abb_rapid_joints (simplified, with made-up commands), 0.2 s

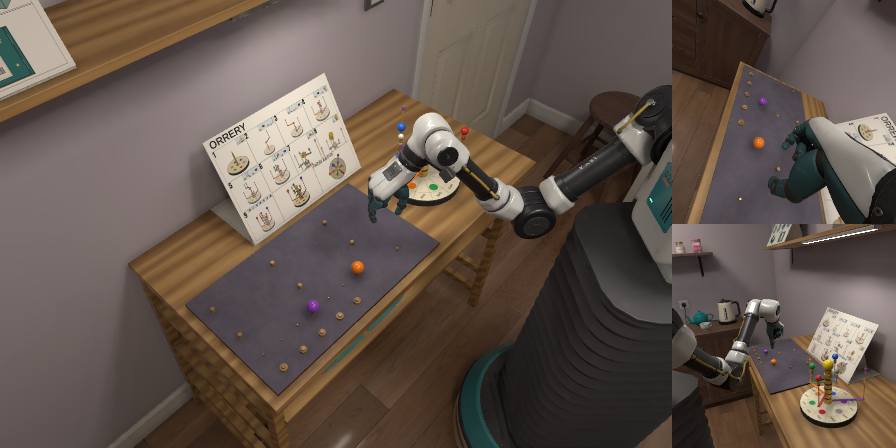R joints 37 -4 101 9 -101 -16, 567 -172 980, -1 0 -100, 93 36 -1, 29, tips 15 16 124, 15 77 125, 6 44 74, -10 40 66, -22 39 60. Torso joints 353. Base. Camera 710 677 1902, -2 -67 -75, -100 3 0
MoveAbsJ [37.1,-3.6,100.7,9.2,-101.1,-15.6], v10, fine, tool0;
g_MoveTo 29.5;
Set_thumb [14.7,16.0,124.0];
Set_index [15.2,77.1,125.4];
Set_middle [5.8,43.9,73.9];
Set_ring [-10.1,39.8,66.2];
Set_little [-21.5,38.7,59.9];
Set_torso [352.9];
Set_base [0.0,0.0,0.0];

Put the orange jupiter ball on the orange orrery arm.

MoveAbsJ [36.8,-5.9,91.7,5.4,-91.1,-15.3], v300, fine, tool0;
g_MoveTo 29.2;
Set_thumb [14.8,16.1,124.0];
Set_index [15.2,77.0,125.4];
Set_middle [5.7,44.0,74.0];
Set_little [-21.3,38.7,59.9];
Set_base [-0.1,0.0,0.0];
